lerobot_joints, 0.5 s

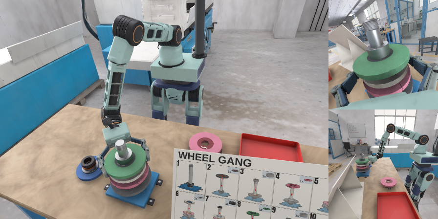R joints 3 66 -16 98 124 81 22, 686 68 117, 70 69 -18, 70 -71 0, 138. Torso joints 440. Base. Camera 1015 385 662, -73 -34 -59, -36 93 -9
{"j1.pos": 2.8, "j2.pos": 65.6, "j3.pos": -15.6, "j4.pos": 98.4, "j5.pos": 124.5, "j6.pos": 81.4, "j7.pos": 21.9, "grip.pos": 100, "t1.pos": 440.1, "forward.pos": 0.0, "left.pos": 0.0, "turn_left.pos": 0.0}

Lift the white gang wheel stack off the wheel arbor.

{"j1.pos": 2.8, "j2.pos": 65.6, "j3.pos": -15.5, "j4.pos": 98.4, "j5.pos": 124.5, "j6.pos": 81.4, "j7.pos": 21.9, "grip.pos": 86, "t1.pos": 440.1, "forward.pos": 0.0, "left.pos": 0.0, "turn_left.pos": 0.0}
